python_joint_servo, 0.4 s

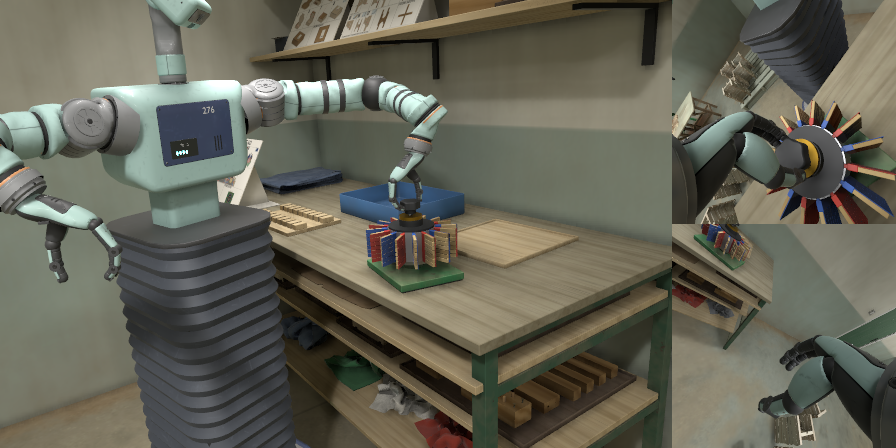R joints 19 90 -14 98 131 -71 -17, 440 -421 1068, 0 1 -100, 71 70 0, 52, tips 13 7 105, 17 72 105, 4 72 105. L joints 65 75 -67 95 140 -92 -58, 438 311 999, 11 22 -97, 40 88 25, 37, tips 13 -14 104, 18 -64 105, 3 -63 105. Torso joints 317. Base. Camera 1140 -656 1286, -67 69 -27, 73 68 -8
right.servo_j([0.335, 1.564, -0.237, 1.709, 2.289, -1.235, -0.293])
right.gripper.move(0.052)
right.move_thumb(0.013, 0.007, 0.105)
right.move_index(0.017, 0.072, 0.105)
right.move_middle(0.004, 0.072, 0.105)
left.servo_j([1.138, 1.311, -1.172, 1.658, 2.438, -1.597, -1.012])
left.gripper.move(0.037)
left.move_thumb(0.013, -0.014, 0.104)
left.move_index(0.018, -0.064, 0.105)
left.move_middle(0.003, -0.063, 0.105)
torso.move(0.317)
base.move(0.000, 0.000, 0.000)

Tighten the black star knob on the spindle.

right.servo_j([0.335, 1.562, -0.239, 1.710, 2.285, -1.233, -0.293])
right.gripper.move(0.053)
left.servo_j([1.187, 1.210, -1.191, 1.611, 2.524, -1.996, -1.510])
left.gripper.move(0.023)
left.move_thumb(0.014, -0.032, 0.101)
left.move_index(0.017, -0.049, 0.102)
left.move_middle(0.004, -0.055, 0.103)
torso.move(0.318)
